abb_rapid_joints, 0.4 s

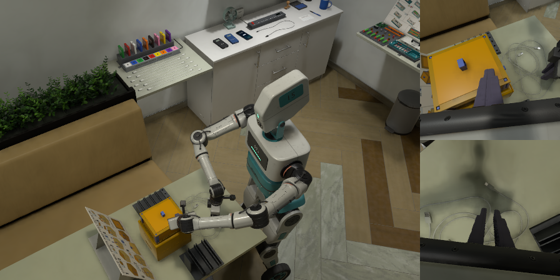R joints 74 6 -104 92 -107 76 118, 368 32 40, 0 -1 -100, 47 88 0, 17. L joints 101 25 -122 59 -22 61 -83, 590 65 242, -3 -67 -74, -100 5 0, 0. Torso joints 394. Base. Camera 886 1101 1906, -28 -63 -72, -92 39 2
T_ROB_R: MoveAbsJ [74.3,6.2,-104.0,91.8,-106.6,75.7,118.0], vmax, fine, tool0;
T_ROB_R: g_MoveTo 16.5;
T_ROB_L: MoveAbsJ [101.1,25.2,-121.6,59.4,-22.4,60.7,-83.4], vmax, fine, tool0;
T_ROB_L: g_MoveTo 0.0;
Set_torso [394.0];
Set_base [0.0,0.0,0.0];

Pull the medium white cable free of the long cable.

T_ROB_R: MoveAbsJ [71.8,5.7,-105.6,89.1,-108.8,73.3,116.8], vmax, fine, tool0;
T_ROB_R: g_MoveTo 16.3;
T_ROB_L: MoveAbsJ [100.9,25.1,-121.7,59.2,-22.4,60.6,-83.3], vmax, fine, tool0;
T_ROB_L: g_MoveTo 0.1;
